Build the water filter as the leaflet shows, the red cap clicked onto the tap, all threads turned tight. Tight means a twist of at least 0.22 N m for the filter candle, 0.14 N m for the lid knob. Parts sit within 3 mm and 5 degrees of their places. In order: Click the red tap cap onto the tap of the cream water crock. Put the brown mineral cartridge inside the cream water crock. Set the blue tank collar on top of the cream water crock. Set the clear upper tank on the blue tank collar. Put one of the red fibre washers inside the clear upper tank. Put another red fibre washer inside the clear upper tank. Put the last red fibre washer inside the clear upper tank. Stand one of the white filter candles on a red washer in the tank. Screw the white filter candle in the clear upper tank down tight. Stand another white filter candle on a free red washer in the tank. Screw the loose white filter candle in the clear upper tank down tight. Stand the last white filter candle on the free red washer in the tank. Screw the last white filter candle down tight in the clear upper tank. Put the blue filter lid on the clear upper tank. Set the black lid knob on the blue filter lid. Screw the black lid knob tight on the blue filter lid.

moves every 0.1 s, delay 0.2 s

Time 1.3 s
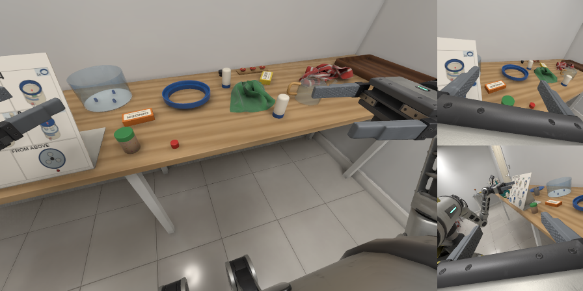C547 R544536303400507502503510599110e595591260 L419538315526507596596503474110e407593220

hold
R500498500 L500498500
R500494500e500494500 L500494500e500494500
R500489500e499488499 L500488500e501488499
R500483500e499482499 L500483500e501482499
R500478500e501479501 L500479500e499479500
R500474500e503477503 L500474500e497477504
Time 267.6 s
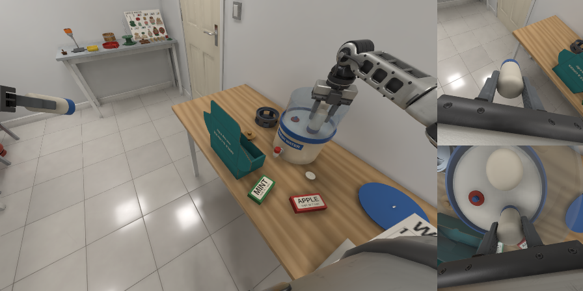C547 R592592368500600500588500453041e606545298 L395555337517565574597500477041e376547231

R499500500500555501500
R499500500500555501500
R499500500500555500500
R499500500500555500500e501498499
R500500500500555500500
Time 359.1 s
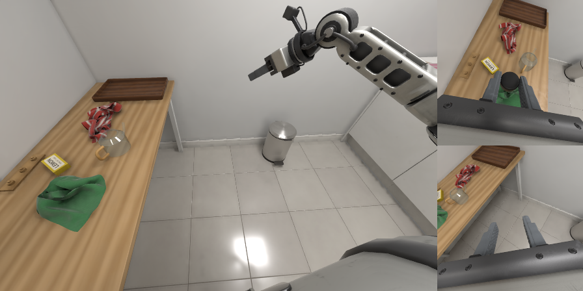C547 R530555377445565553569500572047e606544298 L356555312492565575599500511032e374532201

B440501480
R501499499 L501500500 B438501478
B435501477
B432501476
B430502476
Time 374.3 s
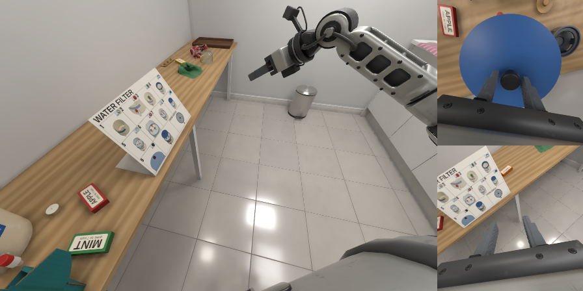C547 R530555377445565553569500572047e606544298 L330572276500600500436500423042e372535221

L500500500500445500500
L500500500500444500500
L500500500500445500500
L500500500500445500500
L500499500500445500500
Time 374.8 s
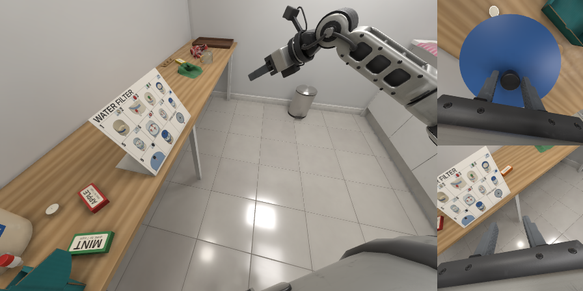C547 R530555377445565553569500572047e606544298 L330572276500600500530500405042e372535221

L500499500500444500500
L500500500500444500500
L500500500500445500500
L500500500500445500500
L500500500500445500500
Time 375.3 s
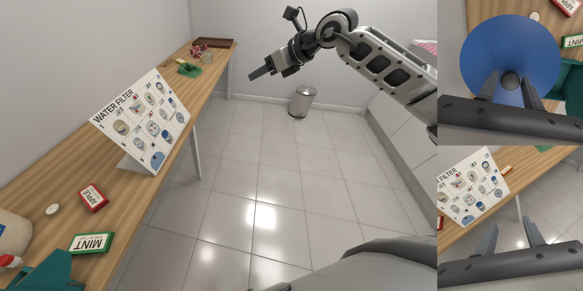C547 R530555377445565553569500572047e606544298 L330572276500600500598500479042e373536221

L500500500500445500500e499498500
L500500500500444500500
L500499500500444500500
L500500500499445500500
L500500500500445500500
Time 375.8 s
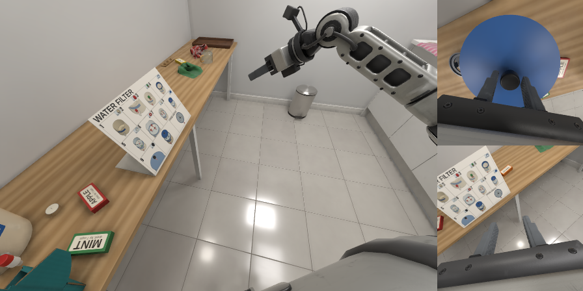C547 R530555377445565553569500572047e606544298 L330572276500600500567500574042e372536221

L500500500500445500500
L500499499500445500500
L500500500500444500500
L500500500500444500500
L500500500500445500500
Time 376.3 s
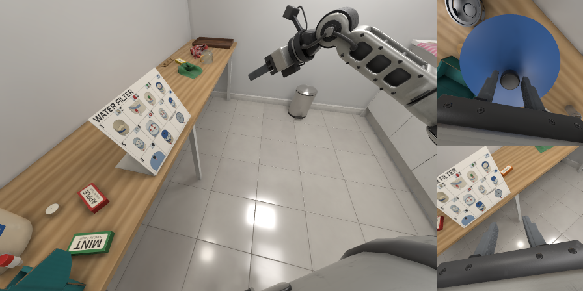C547 R530555377445565553569500572047e606544298 L330572276500600500481500598042e373537222

L500499500500445500500
L500499500500445500500
L500500500500445500500
L500501500500445500500
L500500500500448499500
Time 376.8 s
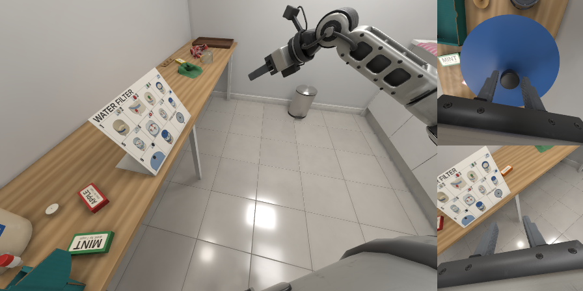C547 R530555377445565553569500572047e606544298 L329571276500600500402500522042e373538222

L500500500500468499500
L500500500500489500500
hold
hold
L500500500500500500460
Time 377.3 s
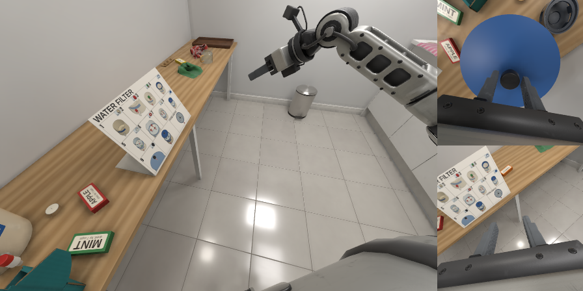C547 R530555377445565553569500572047e606544298 L330571276500600500407500463042e373538223

L500500500500500500460
L500500500500500500462
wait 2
L500501500
L500503500500504500500
L500503500500523500500
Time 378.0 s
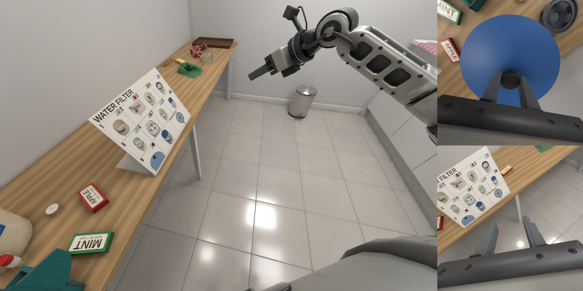C547 R530555377445565553569500572047e606544298 L330571276500600500407500463032e373538223

L500503500500544500500
L500503500500554500500
L500503500500556500500
L500503500500556500500
L500503500500556500500
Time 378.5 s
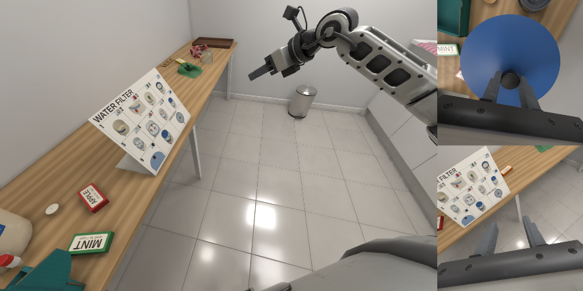C547 R530555377445565553569500572047e606544298 L329571276500600500404500526032e373538222

L500503500500556500500
L500503500500556500500
L500503500500556500500
L500503500500556500500
L500503500500556500500
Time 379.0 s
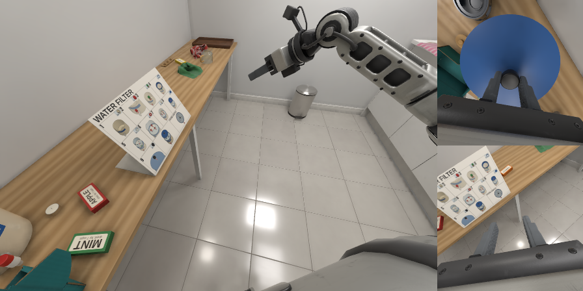C547 R530555377445565553569500572047e606544298 L329571276500600500474500597032e373537222

L500503500500556500500
L500503500500556500500
L500503500500556500500
L500503500500556500500
L500503500500556500500
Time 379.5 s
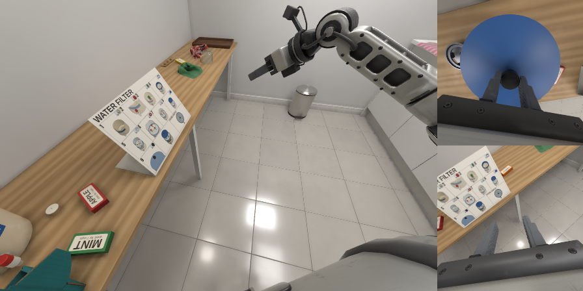C547 R530555377445565553569500572047e606544298 L329571276500600500570500571032e372536222

L500503500500556500500
L500503500500556500500
L500503500500556500500
L500503500500556500500
L500503500500556500500
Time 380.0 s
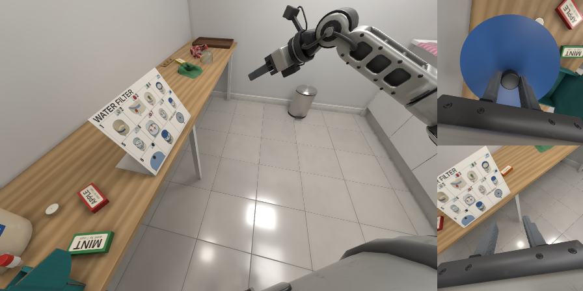C547 R530555377445565553569500572047e606544298 L329572276500600500597500475032e372535221

L500503500500556500500
L500503500500556500500
L500503500500556500500
L500503500500556500500
L500503500500556500500
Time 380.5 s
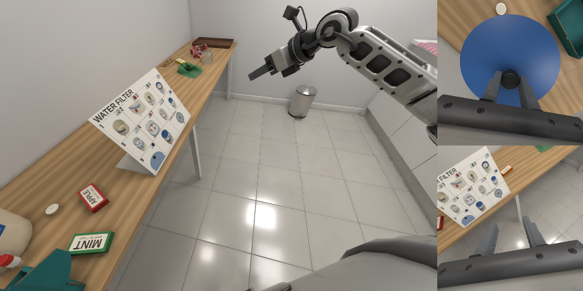C547 R530555377445565553569500572047e606544298 L329572276500600500527500404032e372535221

L500503500500556500500
L500503500500552500500
L500503500500533500500
hold
hold
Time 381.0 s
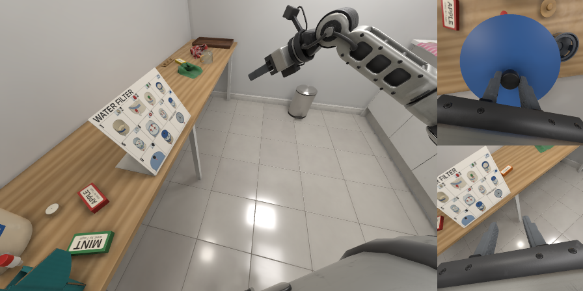C547 R530555377445565553569500572047e606544298 L329572276500600500436500423032e372534221

hold
L500503500500501500510
hold
hold
hold
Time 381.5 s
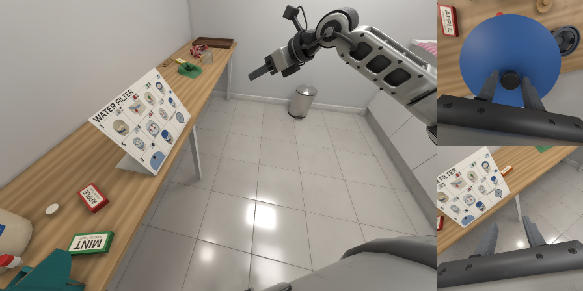C547 R530555377445565553569500572047e606544298 L330572276500600500432500427042e372534221

L500499500500487500500
L500500500500465500500
L500500501500450500500
L500500500500446500500
L500499500500445500500
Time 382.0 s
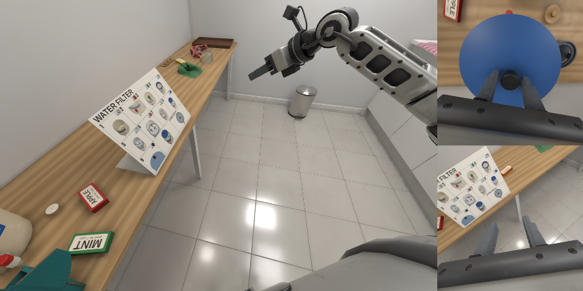C547 R530555377445565553569500572047e606544298 L330572276500600500461500408042e372535220

L500499500500445500500
L500500500500445500500
L500500500500445500500
L500500500500445500500
L500500500500445500500
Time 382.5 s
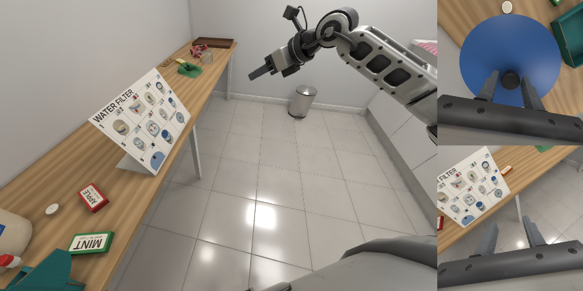C547 R530555377445565553569500572047e606544298 L330572276500600500559500420042e372535221

L500500500500445500500
L500500500500445500500
L500500500500445500500
L500500500500445500500
L500500500500445500500
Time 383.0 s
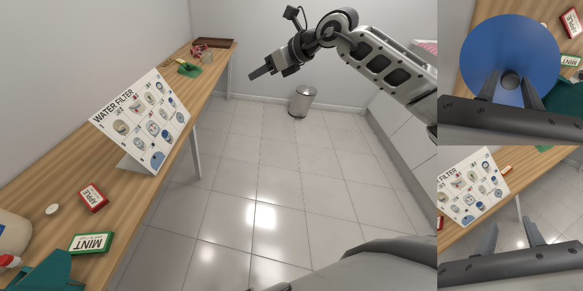C547 R530555377445565553569500572047e606544298 L330572276500600500599500510042e373536222

L500499500500445500500
L500499500500445500500
L500500500500445500500
L500500500500445500500
L500500500500445500500
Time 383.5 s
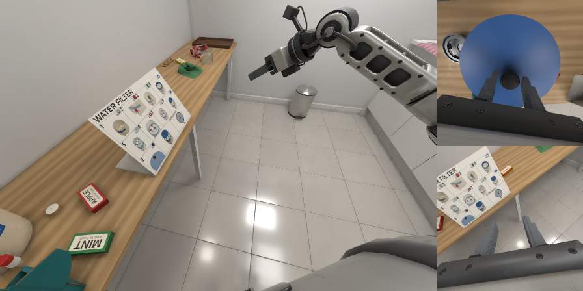C547 R530555377445565553569500572047e606544298 L329572276500600500541500591042e373537222

L500500500499445500500
L500499500499445500500
L500499501500445500500
L500500500500445500500
L500500500500445500500
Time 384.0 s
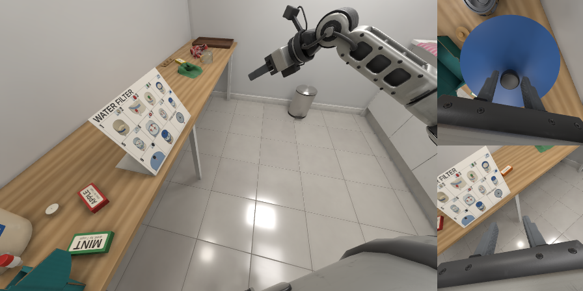C547 R530555377445565553569500572047e606544298 L329571276500600500451500587042e373538223

L500500500500445500500e500498498
L500500500500445500500
L500499500500445500500
L501500500500457500500
L500500500500479500500
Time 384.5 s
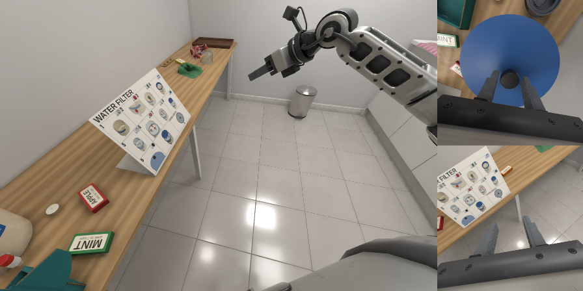C547 R530555377445565553569500572047e606544298 L329572276500600500400500492042e373538222

hold
hold
hold
L500500500500501500460
L500500500500500500460
L500500500500500500468
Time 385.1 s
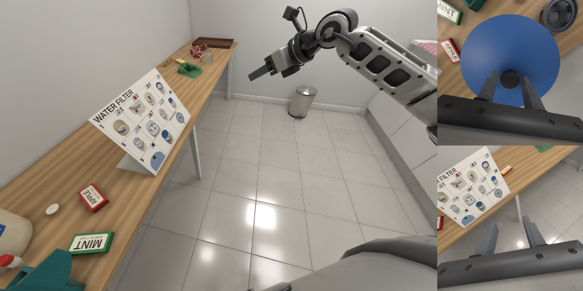C547 R530555377445565553569500572047e606544298 L329572276500600500407500464042e373538223

hold
L500501500
L500503500
L500503500500512500500
L500503500499535500500
L500503500499550500500
L500503500500555500500
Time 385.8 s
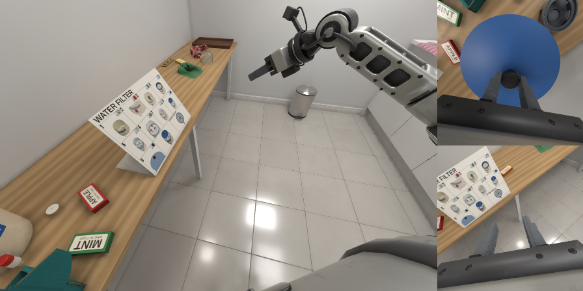C547 R530555377445565553569500572047e606544298 L329572276500600501405500470032e373538222

L500503500500556500500
L500503500500556500500
L500503500500556500500
L500503500500556500500
L500503500500556500500
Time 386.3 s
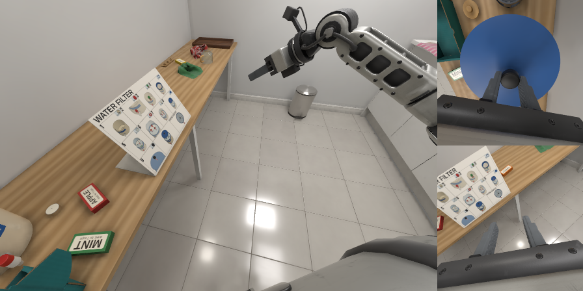C547 R530555377445565553569500572047e606544298 L329572276500600500417500555032e373537222

L500503500500556500500
L500503500500556500500
L500503501500556500500
L500503501500556500500
L500503501500556500500
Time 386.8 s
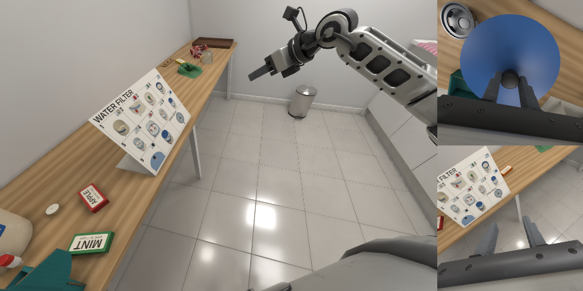C547 R530555377445565553569500572047e606544298 L329572276500600500516500599032e372536222

L500503500500556500500
L500503501500556500500
L500503501500556500500
L500503501500556500500
L500503501500556500500
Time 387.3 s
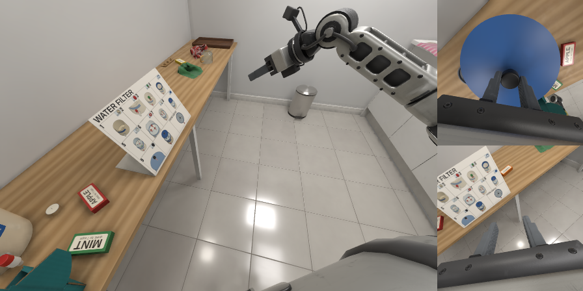C547 R530555377445565553569500572047e606544298 L329572276500600500593500536032e372536221

L500503501500556500500
L500503501500556500500
L500503501500556500500
L500503500500556500500
L500503500500556500500
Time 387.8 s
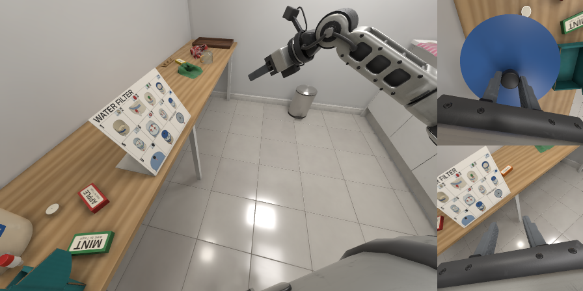C547 R530555377445565553569500572047e606544298 L329572276500600500578500438032e372535221

L500503501500556500500
L500503501500556500500
L500503500500556500500
L500503500500556500500
L500503500500543500500
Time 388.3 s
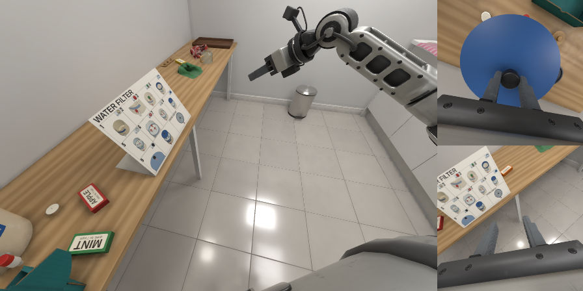C547 R530555377445565553569500572047e606544298 L329572276500600500485500401032e372535221

L500503500499521500500
hold
hold
L500503500500501500510
hold
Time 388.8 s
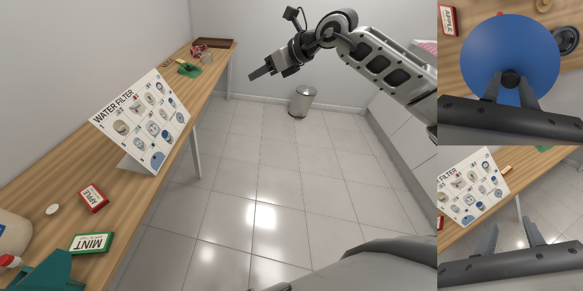C547 R530555377445565553569500572047e606544298 L329572276500600500432500427032e372534221

hold
hold
L500500500500496500500
L500500500500477500500
L500500500500456500500
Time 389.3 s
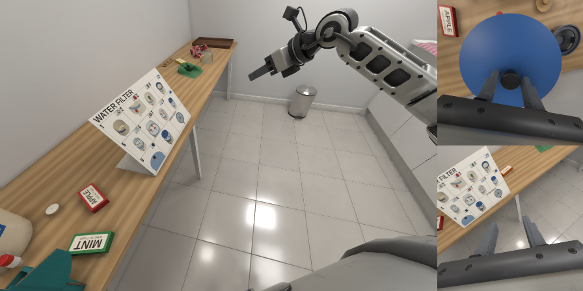C547 R530555377445565553569500572047e606544298 L330573276500600500432500427042e372534220

L500500500500447499500
L500500500500445499500
L500500500500445500500
L500499500500445500500
L500499500500445500500
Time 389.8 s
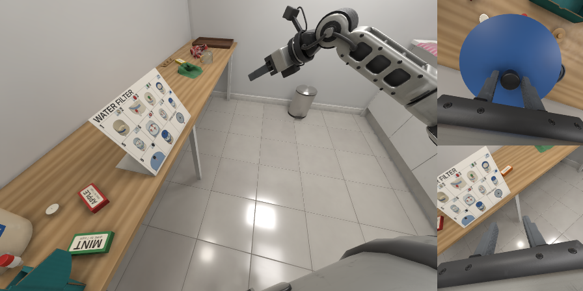C547 R530555377445565553569500572047e606544298 L329573276500600500500500400042e372535221

L500500500500445500500
L500500500500445500500
L500500500500445500500
L500500500500445500500
L500500500499445500500
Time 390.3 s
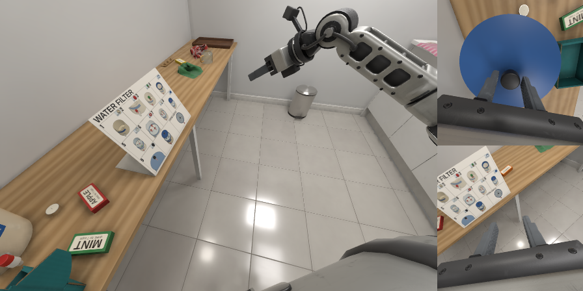C547 R530555377445565553569500572047e606544298 L329572276500600500586500450042e372536221

L501500500499445500500
L501499500500445500500
L500499500500444500500
L499500500500444500500
L499500500500445500500
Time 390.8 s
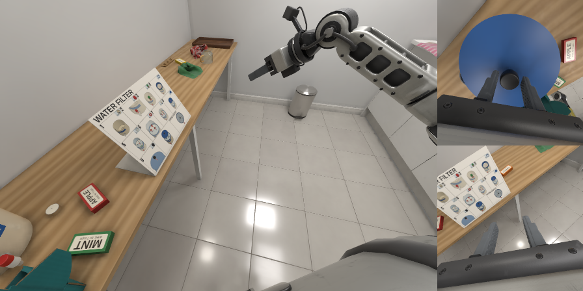C547 R530555377445565553569500572047e606544298 L330572276500600500587500549042e373536222

L500500500500445500500
L501500500500445500500
L500499500500445500500
L500499500500445500500
L500500500499445500500
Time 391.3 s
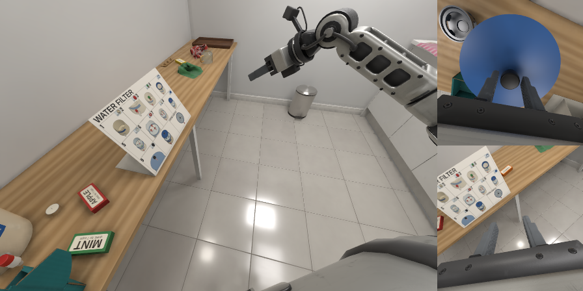C547 R530555377445565553569500572047e606544298 L330572276500600500501500600042e373537222

L500500500499445500500
L500500500500445500500
L500500500500445500500
L500500500500445500500
L500500500500445500500
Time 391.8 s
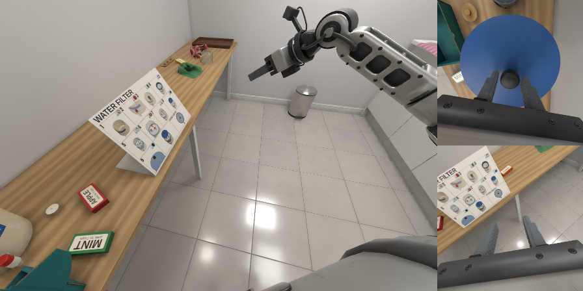C547 R530555377445565553569500572047e606544298 L330572276500600500414500552042e373538223

L500499500500449500500
L500500500500468500500
L500500500500488500500
hold
hold
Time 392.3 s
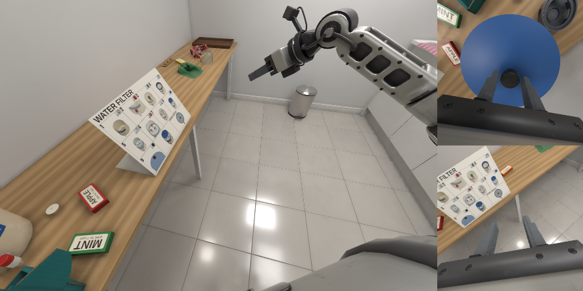C547 R530555377445565553569500572047e606544298 L329572276500600500406500465042e373539223

L500500500500501500460
L500500500500501500460
L500500500500500500490
L500500500500500500490
L500500500500500500490
